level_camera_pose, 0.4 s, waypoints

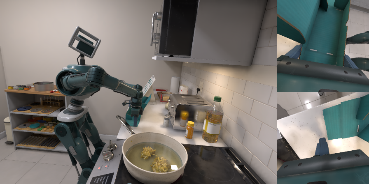R 6 439 875, 0 100 0, 11 0 99, 0. L 9 451 1192, -5 79 -62, -100 1 9, 110. Base. Camera 470, 1 24 97, 100 -6 0
R502610469500600500511500599000 L502613548495579438400501509110 B500500500

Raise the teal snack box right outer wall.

R501615471500600501513499599000 L502613548495579439400501509106
